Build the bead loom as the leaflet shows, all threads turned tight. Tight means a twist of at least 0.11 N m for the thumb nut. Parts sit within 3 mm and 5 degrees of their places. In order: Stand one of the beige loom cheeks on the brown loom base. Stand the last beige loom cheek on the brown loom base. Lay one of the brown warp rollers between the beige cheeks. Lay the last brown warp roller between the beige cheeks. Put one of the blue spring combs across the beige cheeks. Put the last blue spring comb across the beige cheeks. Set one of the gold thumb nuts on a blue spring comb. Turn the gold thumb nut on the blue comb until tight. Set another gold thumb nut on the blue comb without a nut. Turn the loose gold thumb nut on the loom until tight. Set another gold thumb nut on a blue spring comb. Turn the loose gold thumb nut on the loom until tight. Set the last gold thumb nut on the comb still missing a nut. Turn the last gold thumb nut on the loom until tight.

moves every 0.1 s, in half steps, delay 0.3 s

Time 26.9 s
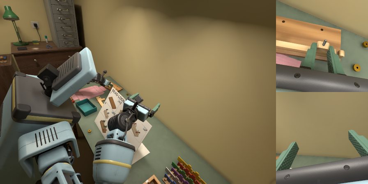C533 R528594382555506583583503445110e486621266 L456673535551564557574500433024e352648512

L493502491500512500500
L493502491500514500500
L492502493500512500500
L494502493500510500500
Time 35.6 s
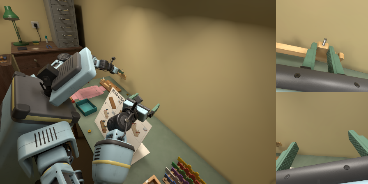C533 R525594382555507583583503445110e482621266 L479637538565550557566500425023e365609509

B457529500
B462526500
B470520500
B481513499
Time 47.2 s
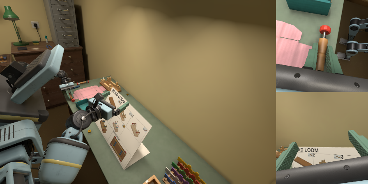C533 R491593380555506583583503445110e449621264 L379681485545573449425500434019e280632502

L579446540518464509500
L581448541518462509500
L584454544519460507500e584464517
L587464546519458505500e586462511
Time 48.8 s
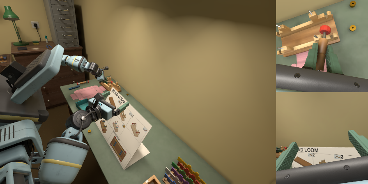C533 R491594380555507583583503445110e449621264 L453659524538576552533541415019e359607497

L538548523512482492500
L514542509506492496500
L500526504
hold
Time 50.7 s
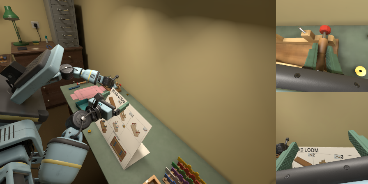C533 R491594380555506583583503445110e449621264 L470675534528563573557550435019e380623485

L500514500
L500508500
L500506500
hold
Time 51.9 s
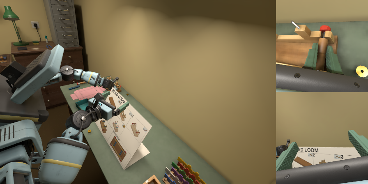C533 R491594380555506583583503445110e449621264 L470679534529562573557550435019e380625485

hold
hold
hold
hold
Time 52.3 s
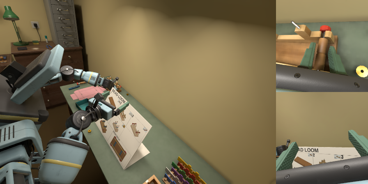C533 R491594380555506583583503445110e449621264 L470679534528562573557550435029e380625485

hold
L502500501
hold
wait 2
L502488490
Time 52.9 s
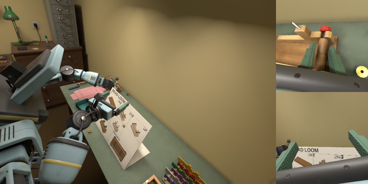C533 R491594380555506583583503445110e449621264 L470679534528562573557550435029e380625485

L503472480
L502450471
L494438470498500499521
L467444485496502494500
L436462506493504491500
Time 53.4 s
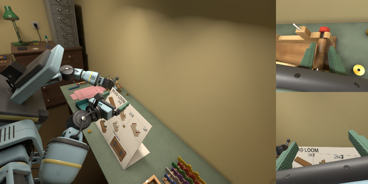C533 R491594380555506583583503445110e449621264 L470675531528562573557550435029e380621485

L415476521491504490500
L407484527492504488500
L402488527492504488500e385478555
L400492526491504490500
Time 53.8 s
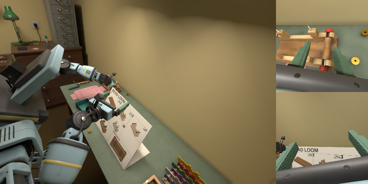C533 R491594380555506583583503445110e449621264 L463665529532563570558546433050e371613492

L400496528489504489500
L401500529489502489500
L402500527489502489500e377534526
L400502526489504489500e376542517
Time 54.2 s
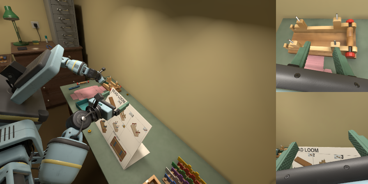C533 R491594380555506583583503445110e449621264 L439662535541565564559535427050e339609506

L400504528491504490500e376536505
L400506526491504490500
L401510525489504489500
L402512527489504489500
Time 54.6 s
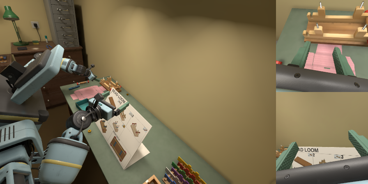C533 R491593380555506583583503445110e449621264 L417662541548566558560523423050e311616510

L402516527489504489500
L403518525488504491500
L405520524490502492500
L411520522490502492500
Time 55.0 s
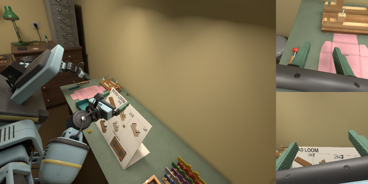C533 R491594380555506583583503445110e449621264 L396664546555566551559512420050e287626505

L432516517491502495500
L459510512495502496500
L483504506
hold
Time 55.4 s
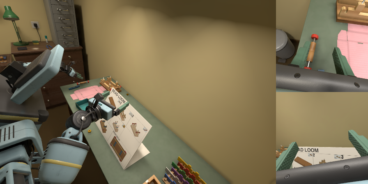C533 R491594380555506583583503445110e449621264 L378668550560566545558503418050e273633497

L500500500
hold
hold
L505514504
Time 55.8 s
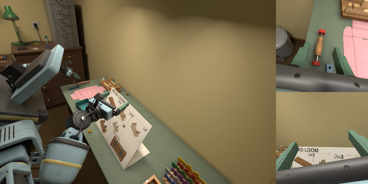C533 R491594380555506583583503445110e449621264 L372669552562566543557500418050e269636494

L512530509
L518552513
L525564518500502500500
L528562521
L529552519
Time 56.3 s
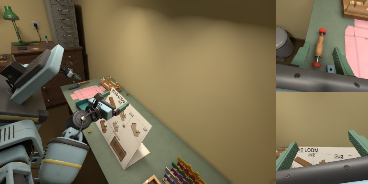C533 R491594380555506583583503445110e449621264 L374673553562566543557500418050e270635495

L522536515
L514522509
L507510505
hold
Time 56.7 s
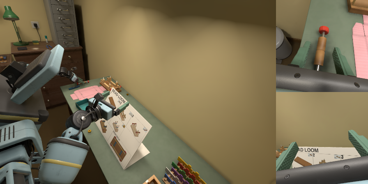C533 R491594380555506583583503445110e449621264 L380687558562566542557500417050e279633501

hold
L500500500500500500460
L500500500500500500460
L500500500500500500460
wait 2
L500500500500500500464
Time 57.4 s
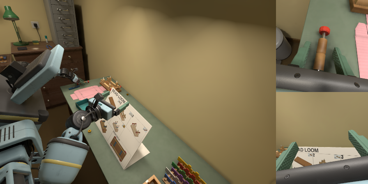C533 R491594380555506583583503445110e449621264 L381688559562566543557500418050e280632502

hold
hold
hold
hold
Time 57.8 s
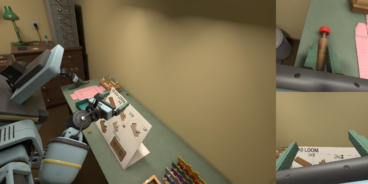C533 R491594380555506583583503445110e449621264 L381688559562566543557500418019e280632502

L503476499
L510456502499500497500
L541454509494498493500
L575462517488494491500e563474532
L596468523487494489500e585468534
L602472525486494486500e594472529
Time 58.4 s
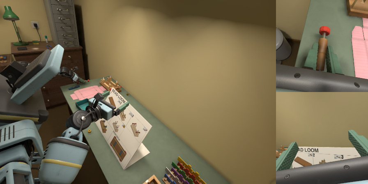C533 R491593380555506583583503445110e449621264 L383682559563565542557498418019e283631503

L602476524483494487500e598476524
L600474523483494487500e596480517
L602472524484494485500
L602476524483492487500
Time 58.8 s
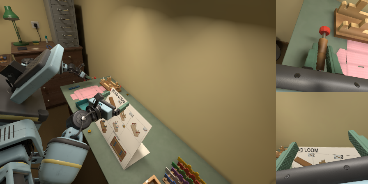C533 R491594380555507583583503445110e449621264 L404675564567564538560484421019e303625510

L596480523485494488500
L586486522486496491500
L555508514491496495500
L521526506497498497500
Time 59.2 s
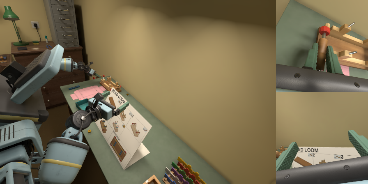C533 R491593380555506583583503445110e449621264 L426670569571562533561469427019e325625511

L501520503
hold
hold
hold
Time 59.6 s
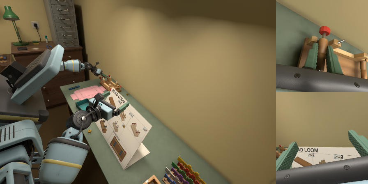C533 R491594380555506583583503445110e449621264 L436672572573561531561462430019e334629510

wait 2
L501508498
L501518498
L501522498
L500520500
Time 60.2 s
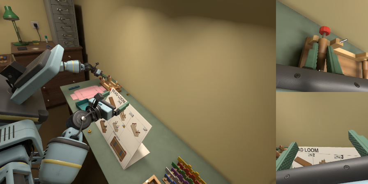C533 R491594380555506583583503445110e449621264 L436672572573561531561463430019e334629510

L500518500
L500516500
L500512500
L500508500
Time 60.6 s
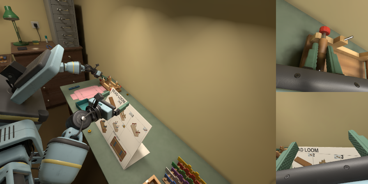C533 R491594380555506583583503445110e449621264 L436677572573561531561463430019e335631510

L500504500
hold
hold
L500502500500500500510
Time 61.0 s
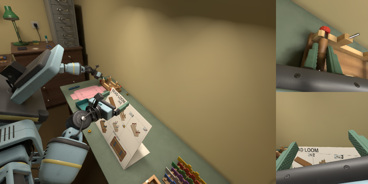C533 R491593380555506583583503445110e449621264 L436679572573561531561463430019e335632510

hold
hold
hold
hold
hold
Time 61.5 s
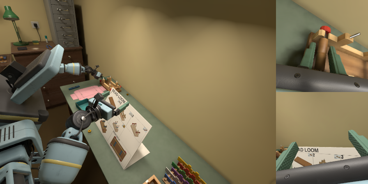C533 R491594380555506583583503445110e449621264 L436679572573561531561463430029e335632510

L493484502
L482468502500500500517
L467448503
L455440496501500503500
L438454479501498509500
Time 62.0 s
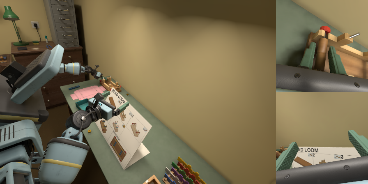C533 R491594380555506583583503445110e449621264 L435677572573561531561462430029e333630511

L425478461501498513500
L418492450503500516500e411468492
L414500444502500518500
L413504442501500520500
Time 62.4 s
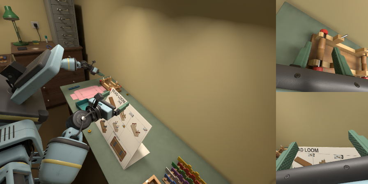C533 R491594380555506583583503445110e449621264 L424667569570564532563466431046e317623511

L413504442501500520500
L413504442501500520500
L413504442502500518500e422532479
L413502442502500518500e428536475
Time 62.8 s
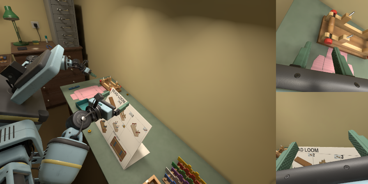C533 R491594380555506583583503445110e449621264 L405666556561571534567475430046e298621508

L410502443501500520500
L410502443499500519500
L413502442499500519500
L415504442499502519500
